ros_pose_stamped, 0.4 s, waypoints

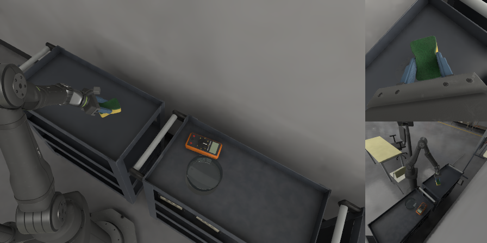R 240 455 104, 63 14 -76, 22 -98 0, 49. Camera 349 -269 1102, 18 49 -85, 97 -25 6
pose: {position: {x: 0.2400, y: 0.4552, z: 0.1039}, orientation: {x: -0.933, y: -0.102, z: -0.342, w: 0.038}}
gripper: {position: 0.0488}

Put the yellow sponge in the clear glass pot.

pose: {position: {x: 0.2950, y: 0.3932, z: 0.1152}, orientation: {x: -0.946, y: -0.034, z: -0.321, w: 0.013}}
gripper: {position: 0.0475}
